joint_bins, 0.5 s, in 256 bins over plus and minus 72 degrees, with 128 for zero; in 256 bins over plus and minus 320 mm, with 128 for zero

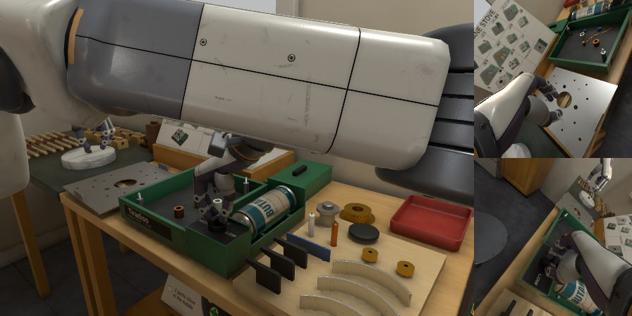R joints 24 80 -43 128 96 -52 -43, 352 -242 881, -2 0 -100, 21 98 0, 11, tips 14 31 124, 23 57 125, 5 56 125, -10 43 56, -22 42 51. L joints 94 64 -108 119 81 -40 6, 485 185 931, 0 0 -100, -63 78 0, 24, tips 15 -27 124, 24 -66 125, 7 -67 125, -10 -40 66, -21 -39 59. Torso joints 692. Base. Camera -119 -509 1186, 85 40 -34, 41 -91 -3

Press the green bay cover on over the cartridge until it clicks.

135 126 133 126 133 118 130 66 128 128 128 128 131 128 128 131 128 128 127 130 128 127 131 128 128 128 128 128 128 128 64 128 128 128 128 128 128 128 128 128 128 128 128 128 128 128 128 128 128 128
